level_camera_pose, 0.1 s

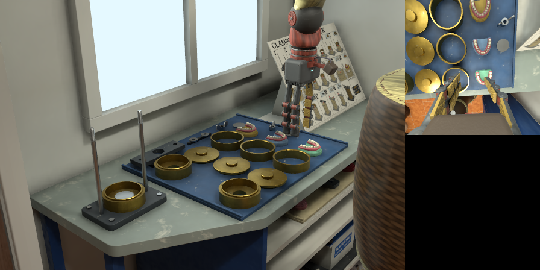R 244 467 1183, -1 100 0, 69 1 72, 63. Base. Camera 568, -1 38 92, 100 3 0
R561617546499600500569501572063 B500500500

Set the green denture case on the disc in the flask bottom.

R569622550500600501567500574063
